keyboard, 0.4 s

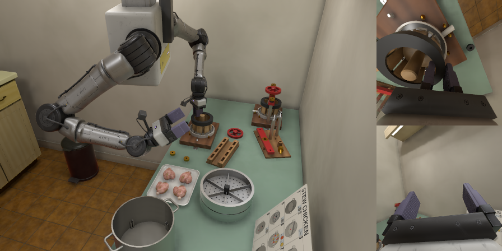R -21 500 812, 85 -49 19, 17 -9 -98, 94. L 54 814 1393, 0 100 0, -46 0 89, 21. Base. Camera 1757, 0 54 84, 100 0 0

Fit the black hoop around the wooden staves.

L> z15
